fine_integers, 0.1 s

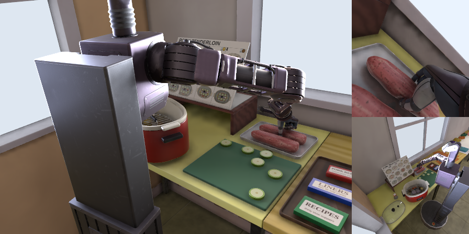R 576 -332 29, 0 0 -100, 97 -24 0, 23, tips 13 15 104, 13 63 105, 6 36 58, -8 34 52, -18 33 47. Base. Camera -515 -519 628, 75 50 -43, 52 -85 -8
57637,-33242,2867,24709,19363,-64,2254,1299,1457,10442,1314,6306,10523,564,3636,5808,-844,3361,5221,-1781,3330,4700,0,0,0

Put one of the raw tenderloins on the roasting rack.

57643,-33240,2873,24707,19365,-65,635,1293,2321,10340,1340,5517,10418,564,3638,5450,-843,3362,4989,-1788,3432,4466,2,19,2
